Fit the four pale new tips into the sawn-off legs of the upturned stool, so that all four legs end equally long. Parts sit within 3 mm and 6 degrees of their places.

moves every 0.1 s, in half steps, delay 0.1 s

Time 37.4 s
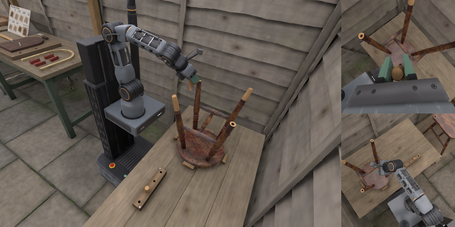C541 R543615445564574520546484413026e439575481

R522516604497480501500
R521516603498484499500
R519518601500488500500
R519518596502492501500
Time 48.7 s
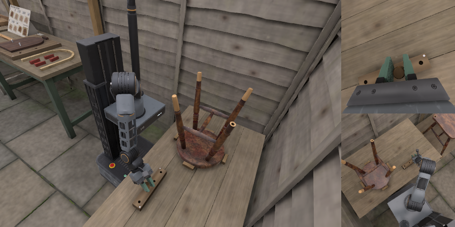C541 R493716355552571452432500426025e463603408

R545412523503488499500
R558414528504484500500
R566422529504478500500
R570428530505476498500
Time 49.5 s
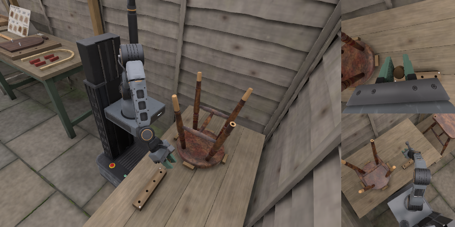C541 R521679368564573476458507409025e469581435

R571428527507476499500
R569426526507478499500
R568424523507478499500
R568422523507478499500
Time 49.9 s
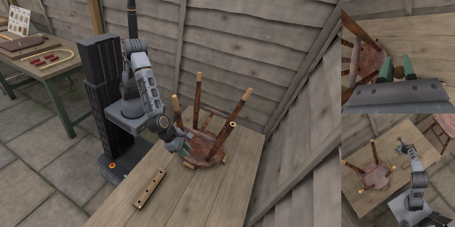C541 R535665373567573489472511405025e470579440

R567420521507480499500
R565418520505480498500
R564422517505480498500
R567422516507482499500
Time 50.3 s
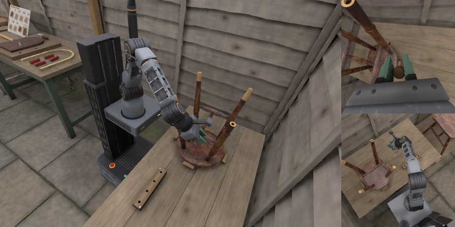C541 R552645377568573505489516402025e474579442

R569420517507484499500
R567422516504484500500
R566424514503488499500
R564430513503494499500
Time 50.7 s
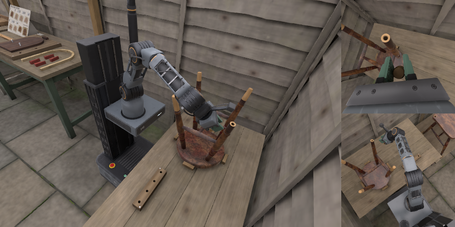C541 R565630380567573514500520402025e478582440

R550444510503496499500
R534462507501498498500
R516480502
R506492500
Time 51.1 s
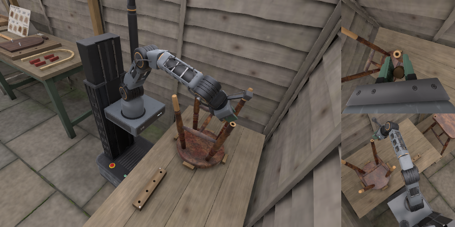C541 R575620382567572517502521402025e484585438

R502498501
hold
hold
hold
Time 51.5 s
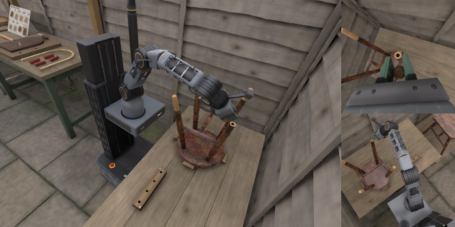C541 R575619382567572517502521402025e485585438

hold
R516502502
R535502505
R546506508
R545508507
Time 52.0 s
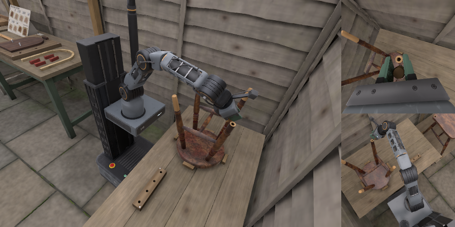C541 R580619383567572517502521402025e487587437

R534512507500500500500
R524514505
R513514505
R505514504
